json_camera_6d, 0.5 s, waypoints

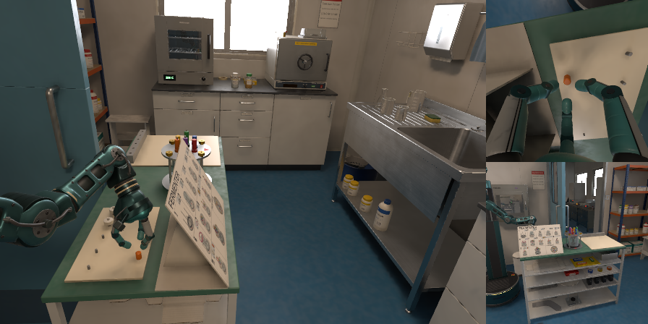R -298 223 865, -5 90 43, -84 -27 47, 31, tips 0 -24 153, 21 12 153, -21 12 153. Base. Camera 655, 5 -90 -43
{"arm": {"position": [-0.298, 0.223, 0.865], "rotation": [-0.536, 0.335, -0.775, -0.842, -0.272, 0.466], "gripper": 0.031, "thumb": [0.000, -0.024, 0.153], "index": [0.021, 0.012, 0.153], "middle": [-0.021, 0.012, 0.153]}, "base": [0.000, 0.000, 0.000]}

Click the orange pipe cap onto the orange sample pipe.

{"arm": {"position": [-0.300, 0.260, 0.882], "rotation": [-0.534, 0.333, -0.777, -0.844, -0.271, 0.463], "gripper": 0.031, "thumb": [0.000, -0.024, 0.153], "index": [0.021, 0.013, 0.153], "middle": [-0.021, 0.012, 0.153]}, "base": [0.000, 0.000, 0.000]}
